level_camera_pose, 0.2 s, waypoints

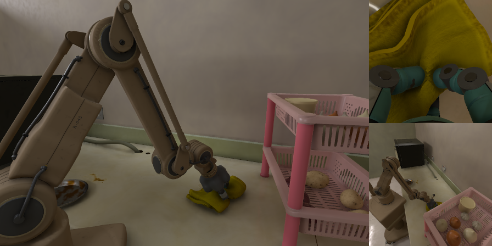R 135 432 711, 43 82 38, 88 -28 -39, 12, tips 0 -18 115, 12 7 114, -15 9 115. Camera 1369, 0 24 97, 100 0 0
R534608428543582538588472461012t500500500i500500500m500500500

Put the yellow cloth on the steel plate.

R529609437543582538588472461000t500513490i486491484m519489480
